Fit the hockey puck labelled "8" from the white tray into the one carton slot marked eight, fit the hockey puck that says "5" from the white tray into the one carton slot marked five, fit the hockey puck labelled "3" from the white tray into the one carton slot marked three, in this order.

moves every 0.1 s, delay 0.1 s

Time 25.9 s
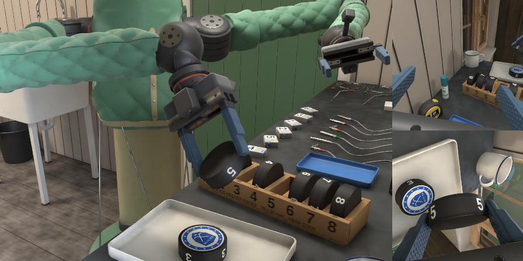C520 R511563388533572439568437463072e371540457 L588541465487511401404525515110e640520636

R521495521516524475500
R521496521517524475500
R521496521517524476500
R520496521518524477500
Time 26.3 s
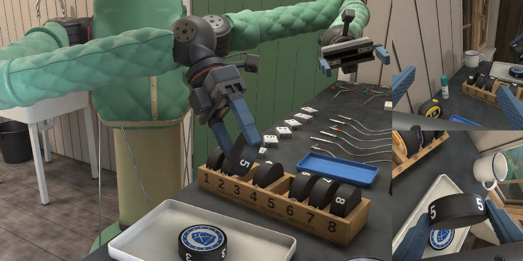C520 R520562396539572443523432430072e378551457 L588541465487511401404525515110e639520636

R521496521519524477500
R521497521519524477500e529532504
R520496521519524478500e530533506
R520496521520524479500
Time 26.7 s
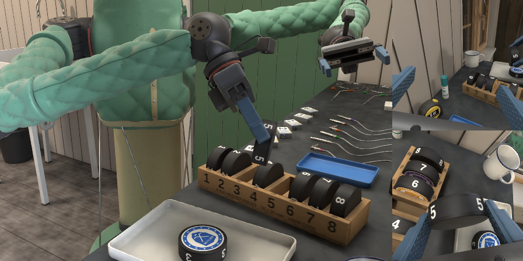C520 R530561405545573449474456414072e388563458 L588541465487511401404525515110e640520636

R522498523521524479500
R521503522519522481500
R518515519514516487500
R513528513507509493500
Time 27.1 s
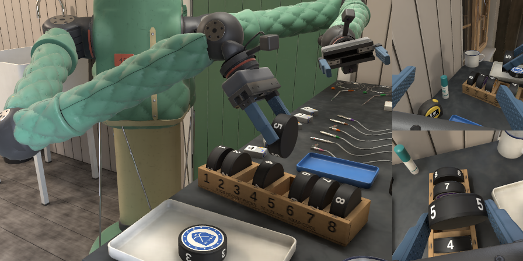C520 R540563414550573454438494422072e399576461 L588541465487511401404525515110e640519636

R506529507503504497500
R500522503
R498513501
R499507501
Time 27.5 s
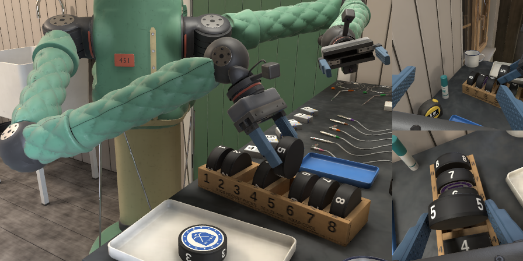C520 R542575416551573455433500426072e402585464 L587541465487511401404525515110e640519636

hold
R499499502
hold
hold
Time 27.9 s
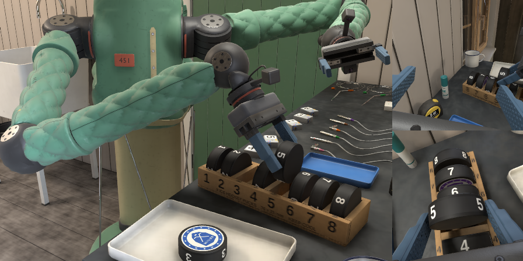C520 R542576416551573455433500425072e401587464 L588541465487511401404525515110e640519636

hold
hold
hold
R498497501
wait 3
R500499501
R500501501499499499500
R499503501
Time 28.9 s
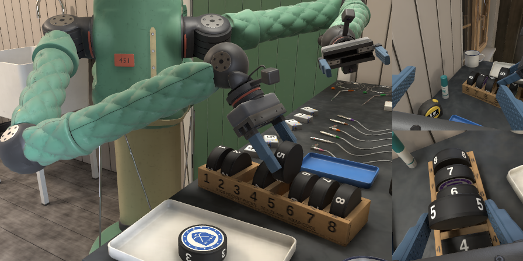C520 R542576416551573455434500425072e401587464 L587541465487511401404525515110e640519636

R499503501
R499503501500500499500
R499503501
R499503501
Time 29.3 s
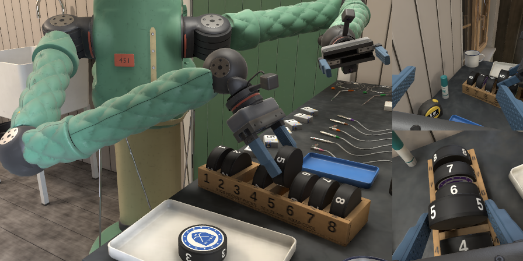C520 R542579416552572455434500425072e400588465 L587541465487511401404525515110e640519636

R499503501
R499504501
R499504501
R499504501
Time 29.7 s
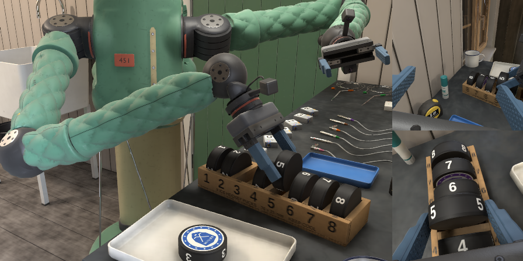C520 R542581416552572455434500425072e400590465 L587541465487511401404525515110e640519636

R499503500
R499503500
R499504501
R499504501
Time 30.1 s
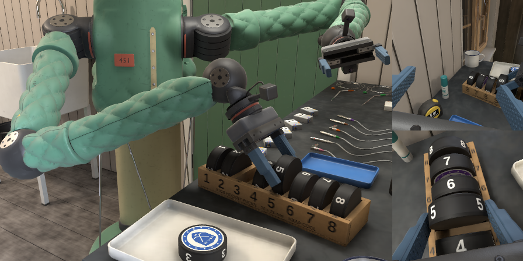C520 R542583416552573455434500425072e400591466 L587541465487511401404525515110e640519636

R499504501
R499502501500500500514
R499500501
hold
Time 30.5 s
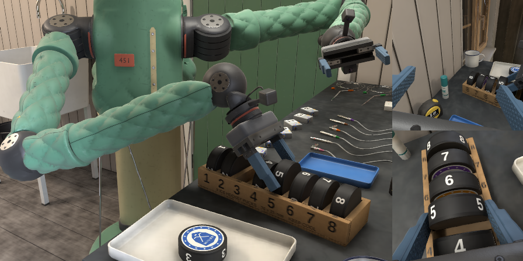C520 R542585416552573455434500425072e399592466 L588541465487511401404525515110e640519636

hold
hold
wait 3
R500486500
R501474499500500500489
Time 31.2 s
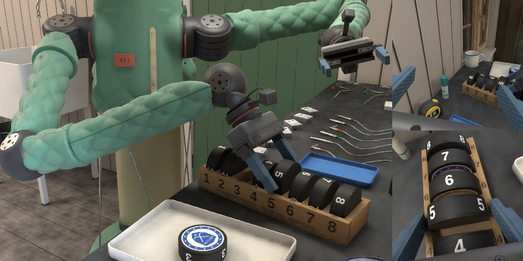C520 R542585416552573455434500425086e399592466 L587541465487511401404525515110e640519636

R501468499e512485495
R501472499e512489497
R501482500e509492498
R500492501
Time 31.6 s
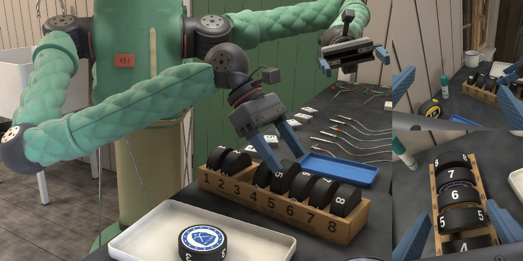C520 R543574415552573455434500425075e402587464 L588541465487511401404525515110e640519636

hold
R499498501499500500460
R499499501499500500460
R499499501500500500460
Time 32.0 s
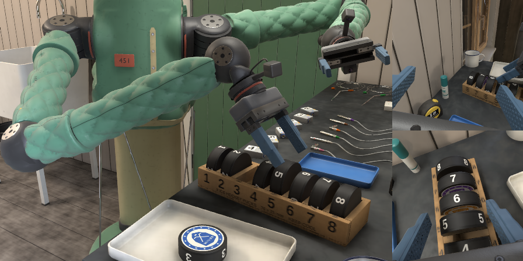C520 R543573415552572454434500425064e402585464 L587541465487511401404525515110e640519636

R499498501500500500477
R499498501
hold
hold
R499502501
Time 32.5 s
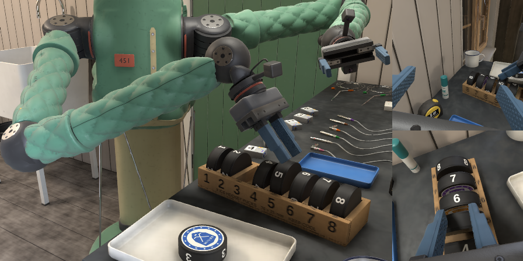C520 R543573415551572454434500425030e402585464 L588541465487511401404525515110e640519636

R499505501
R499508501
R499509501
R499508501
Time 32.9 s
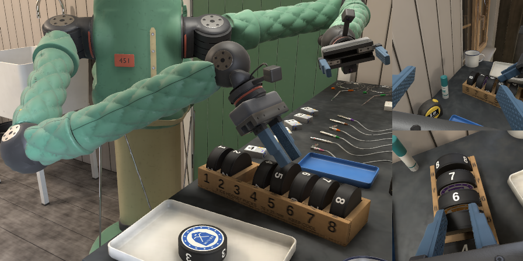C520 R543576415552572454434500425030e402587464 L587541465487511401404525515110e640519636

R499505501
R499502501
hold
hold
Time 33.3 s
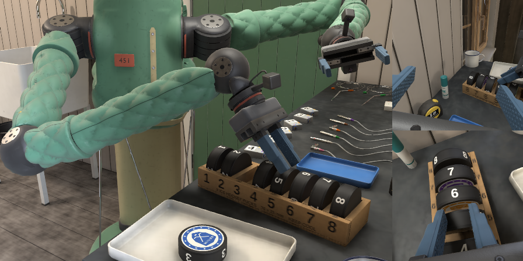C520 R543578416552572454434500425031e401588465 L587541465487511401404525515110e640519636

R499494500500500500503
R498484500499498501516
R496472499493492507500
R492466498486485513530
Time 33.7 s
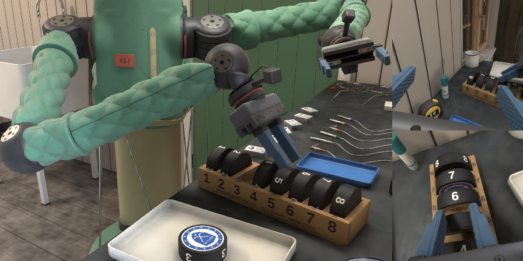C520 R543574415552572454436497423043e401587464 L588541465487511401404525515110e640520636

R485470495481479517500
R478478492479476521514
R473488489479476522500
R472495488480476522515
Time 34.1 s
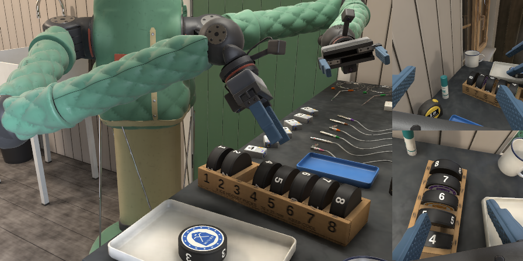C520 R536563412546572449469459414076e394569459 L587541465487511401404525515110e640519636

R470499487480475523500e475474496
R471500488481476524514
R470502488481476525500
R471502488482476524505
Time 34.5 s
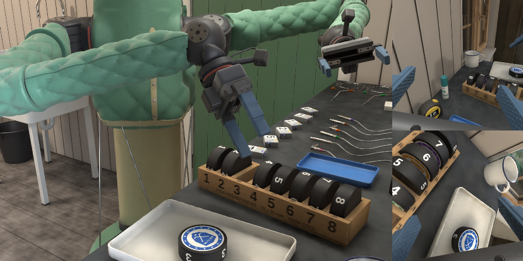C520 R523564406540572443519433428105e382555457 L587541465487511401404525515110e640519636

R470502487483475525500
R470501488484476526500
R470502488484476527500
R471504487484476527500
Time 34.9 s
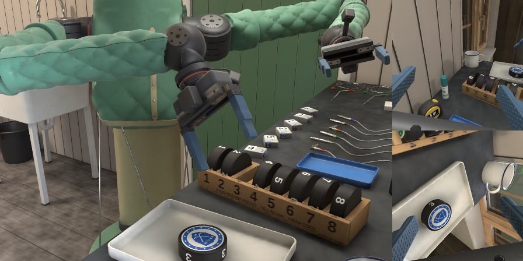C520 R511565401533571438566436462110e370542457 L587541465487511401404525515110e640519636

R474509487485476527500
R477514487486476527500
R484519488487477528500
R489523488488478527500
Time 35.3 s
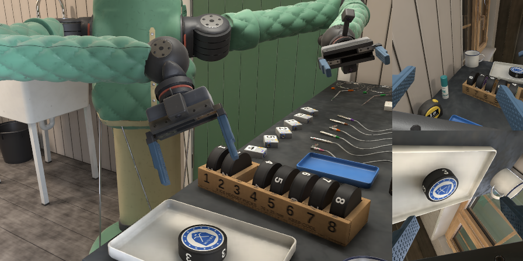C520 R500571395527570434594466503110e362532459 L587541465487511401404525515110e640519636

R495527490490481524500
R498528492492486517500
R500522495496493509500
R500514497
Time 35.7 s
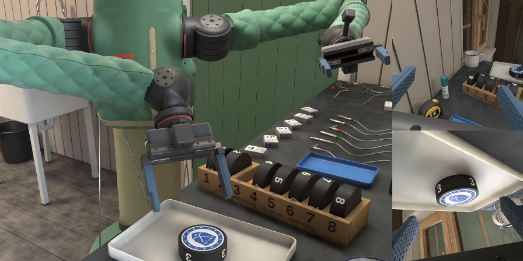C520 R499583390523568431595499530110e364527459 L588541465487511401404525515110e640520636

R500506500
hold
hold
hold
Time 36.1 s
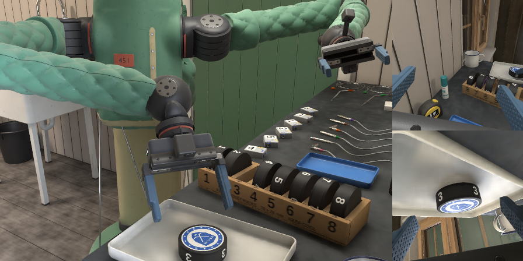C520 R499586390522569431595500530110e365529458 L587541465487511401404525515110e640519636

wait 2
R500501497
R502505493500500500495
R503510489
R504513485499499500484
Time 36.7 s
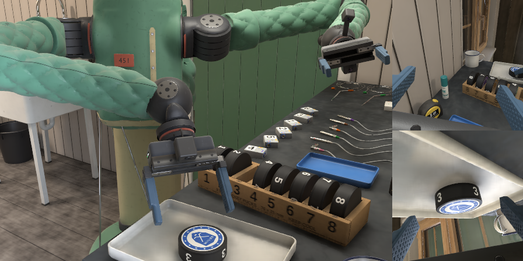C520 R500588388522569431595500530108e367530458 L587541465487511401404525515110e640519636

R505512485
R504510488
R502507493
R500504496
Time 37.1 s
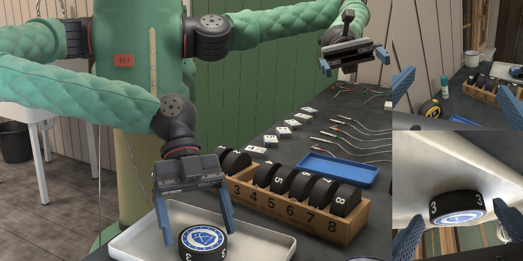C520 R502593382522568431595500531092e370534457 L587541465487511401404525515110e640519636

hold
R499499500500500500497
R499498500500500500460
R499498501500500500460
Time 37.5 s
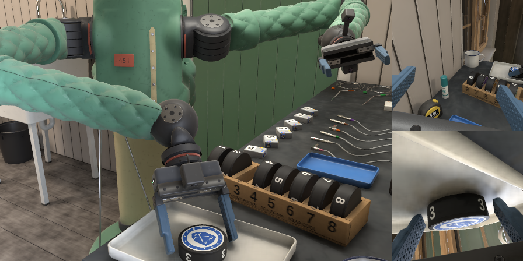C520 R502595380522568431595500531089e371535457 L587541465487511401404525515110e640519636

R499498501500500500490
R499498501500500499490
R499498501500500499490
R499498501500500500490
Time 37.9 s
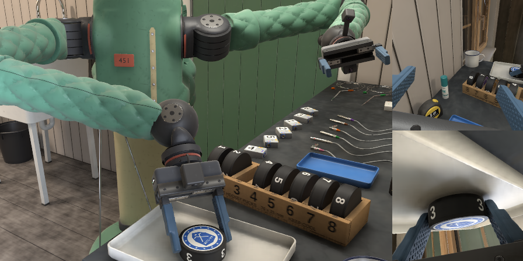C520 R502595380523569431595500531072e371535457 L588541465487511401404525515110e640519636

hold
hold
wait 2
R499493501
R499485501500501498500
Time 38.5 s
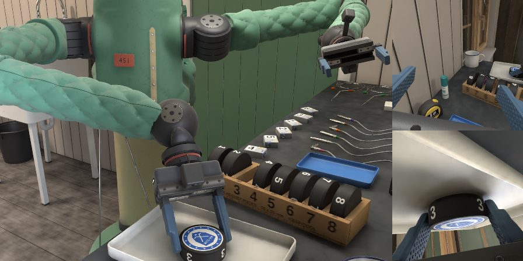C520 R502595380522569431595500531072e371535457 L587541465487511401404525515110e640519636

R499471501501505494500
R499461502504509490500
R499459502508515482500
R500463503511520475500
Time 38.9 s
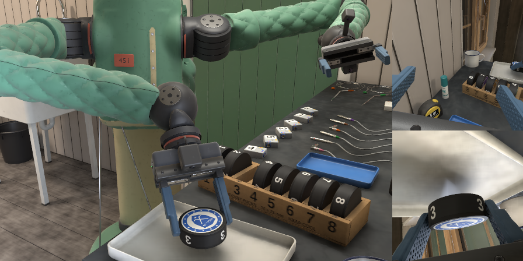C520 R502585380523569431597492524072e370531458 L587541465487511401404525515110e640519637

R502467505513522472500
R504468508514523472500
R506471514514523473500
R509476520514524474500
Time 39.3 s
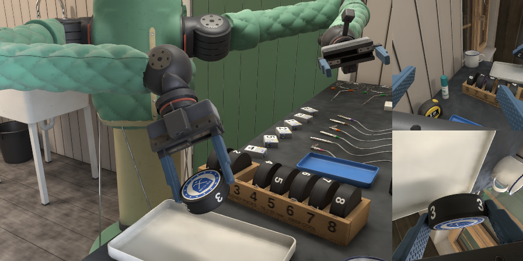C520 R503570382529571436588453489072e367536458 L587541465487511401404525515110e640519636

R511483524515524475500
R513488527516523475500
R514493529516523475500
R514496530516524475500
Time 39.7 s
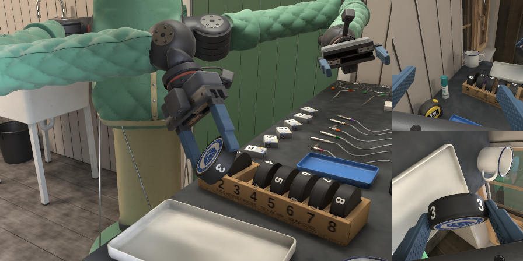C520 R508563392535572441553432449072e369544457 L588541465487511401404525515110e640519636

R514496531517524476500
R513496529518524477500
R514496530519524477500
R515496531519524477500
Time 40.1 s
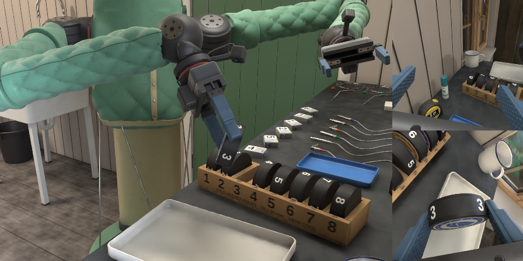C520 R515562404541573445504439421072e373556458 L587541465487511401404525515110e640519636

R514496530520524478500
R514497530520524479500
R514498531521524479500
R514501532520522481500
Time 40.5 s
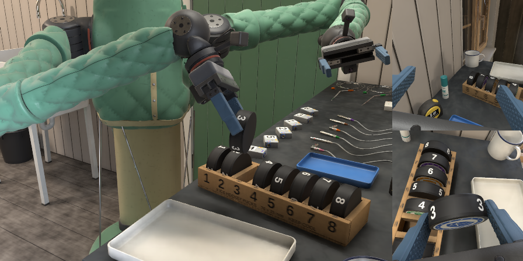C520 R522561417547573451457471415072e381569459 L588541465487511401404525515110e640519636

R512515527514516487500
R509528520507509493500
R503531510
R500524504
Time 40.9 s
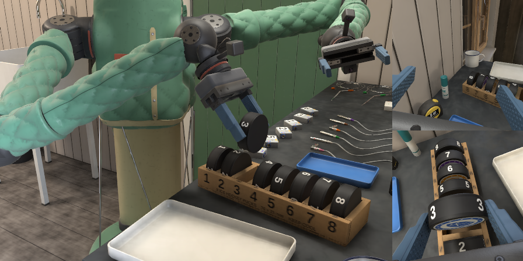C520 R528568428551573455434499425072e387583462 L588541465487511401404525515110e640519636

R499513501
R499507501
hold
hold
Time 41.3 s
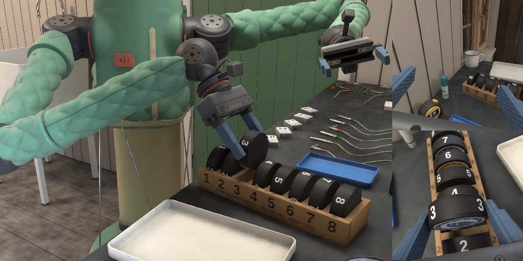C520 R528576429551573455434500425072e386587464 L587541465487511401404525515110e640519636

hold
R498499501500500499500
R499501501
R499503501500500499500
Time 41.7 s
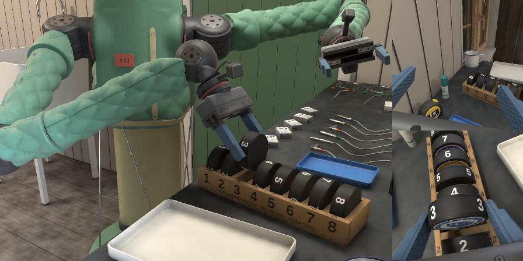C520 R528576429551573455434500425072e385588464 L588541465487511401404525515110e640519636

R499503502
R499504502
R499504501
R499504501
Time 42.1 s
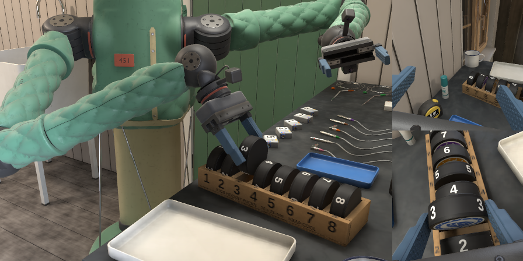C520 R528579429552573455434501425072e385589465 L587541465487511401404525515110e640519636

R499503501
R499504501
R498504501
R498503501
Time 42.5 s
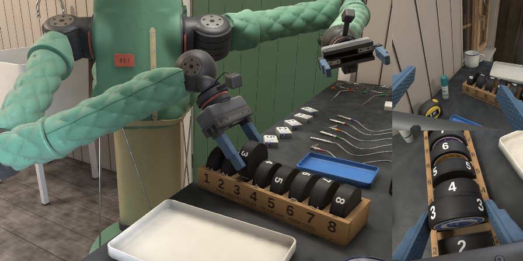C520 R528581429552573455434501425072e384591465 L588541465487511401404525515110e640519636

R499503501
R499504501
R499504502
R499504501
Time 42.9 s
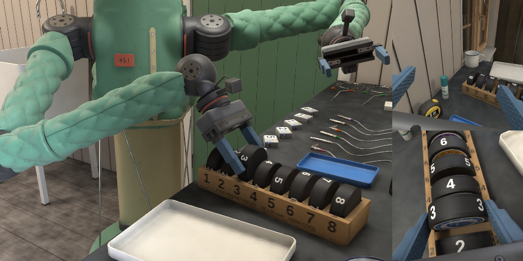C520 R528583429552573455434501425072e384592466 L587541465487511401404525515110e640519636

R499504501
R499503501500500500514
hold
hold
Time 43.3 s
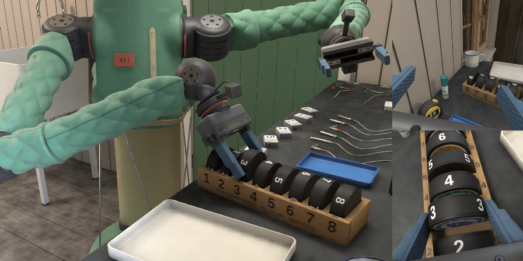C520 R528586429552573455434501425072e384593467 L587541465487511401404525515110e640519636

hold
hold
hold
R500486500
R501474500500500500489
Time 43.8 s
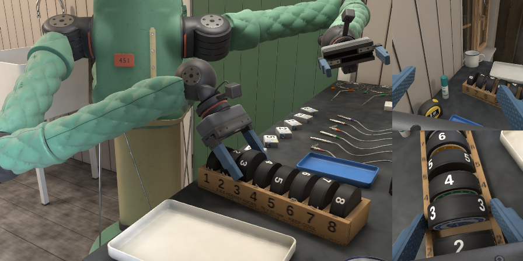C520 R528585429552573455434501425086e384593467 L588541465487511401404525515110e640519636

R501469500
R501471499
R500482500
R499493501
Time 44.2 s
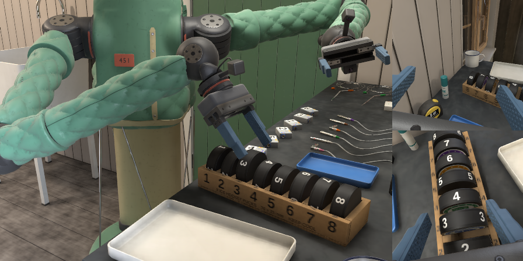C520 R529573428552573455434501425075e386587464 L588541465487511401404525515110e640519636

hold
R498498500500500500460
R499498500500500500460
R499498501500500500477
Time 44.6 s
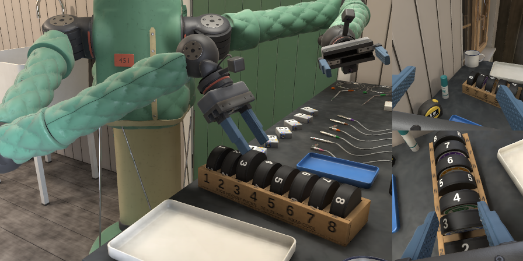C520 R529573428552573455434501425043e387586464 L587541465487511401404525515110e640519636

hold
R499499501
R499502501
R499505501
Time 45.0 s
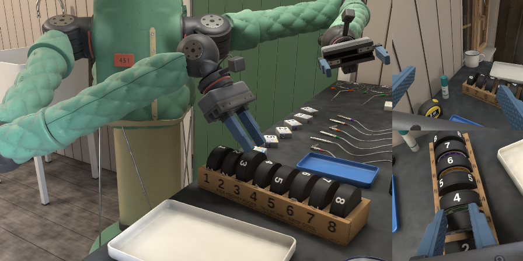C520 R529573428552573455434501425030e387586464 L588541465487511401404525515110e640519636

R499508501
R499509501
R499508501
R499505501
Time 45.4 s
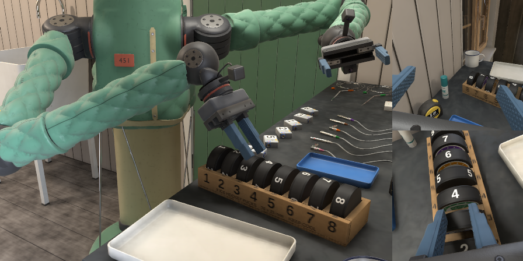C520 R529577428551573455434501425030e386588464 L587541465487511401404525515110e640519636

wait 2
R499501500500500500500
hold
R499500500
R499495501
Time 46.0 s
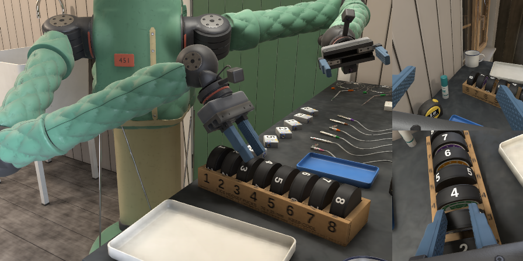C520 R529578428552572455434500425031e386589465 L588541465487511401404525515110e640519636

R499487501500500500540
R496473504500500500540e507491496
R492463509500500500540
R486461517500500500540
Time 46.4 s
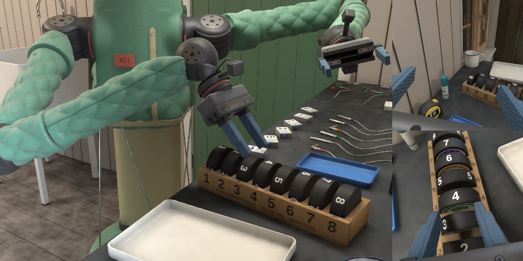C520 R528573429552573455434501425056e386587464 L588541465487511401404525515110e640520636

R480462523500500500540
R478470524
R481478521
R487485515
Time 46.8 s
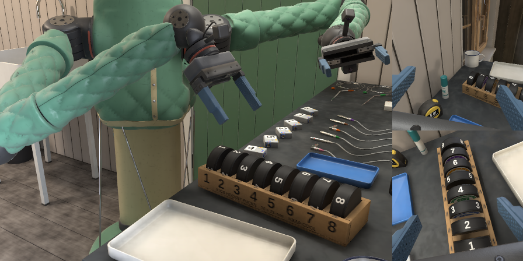C520 R521558437552572455434501425110e383580462 L587541465487511401404525515110e640519636

R492490509
hold
R498498502
hold
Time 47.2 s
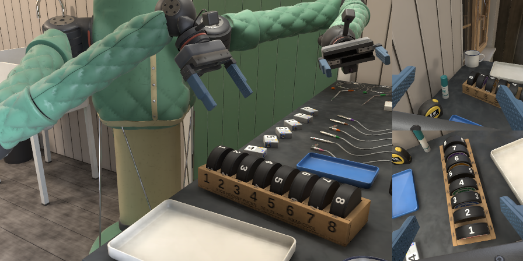C520 R518554441552573455434501425110e381578461 L588541465487511401404525515110e640520636

hold
R499498501
hold
hold
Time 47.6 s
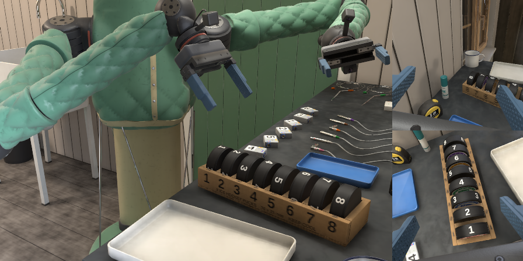C520 R518554442552573455434501425110e381578461 L587541465487511401404525515110e640520636

hold
hold
hold
